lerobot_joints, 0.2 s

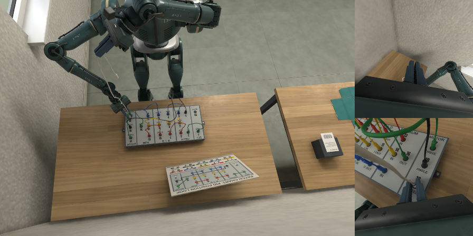R joints 80 63 -119 116 30 -27 53, 447 -205 66, 51 38 -77, 59 -81 0, 12. L joints 132 0 -81 59 122 -58 -2, 446 -195 669, 32 -79 -52, -94 -34 -6, 3. Torso joints 427. Base. Camera 908 -9 1243, -33 8 -94, 11 99 4
{"right_j1.pos": 80.2, "right_j2.pos": 62.9, "right_j3.pos": -119.0, "right_j4.pos": 116.3, "right_j5.pos": 30.5, "right_j6.pos": -26.8, "right_j7.pos": 52.9, "right_grip.pos": 11, "left_j1.pos": 131.9, "left_j2.pos": 0.3, "left_j3.pos": -80.7, "left_j4.pos": 58.6, "left_j5.pos": 122.4, "left_j6.pos": -58.5, "left_j7.pos": -1.8, "left_grip.pos": 3, "t1.pos": 426.9, "forward.pos": 0.0, "left.pos": 0.0, "turn_left.pos": 0.0}

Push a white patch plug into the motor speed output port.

{"right_j1.pos": 78.4, "right_j2.pos": 61.8, "right_j3.pos": -118.7, "right_j4.pos": 114.5, "right_j5.pos": 29.4, "right_j6.pos": -26.3, "right_j7.pos": 53.7, "right_grip.pos": 0, "left_j1.pos": 131.7, "left_j2.pos": 0.0, "left_j3.pos": -80.7, "left_j4.pos": 57.9, "left_j5.pos": 122.5, "left_j6.pos": -58.7, "left_j7.pos": -2.2, "left_grip.pos": 5, "t1.pos": 426.2, "forward.pos": -0.1, "left.pos": -0.2, "turn_left.pos": 0.0}
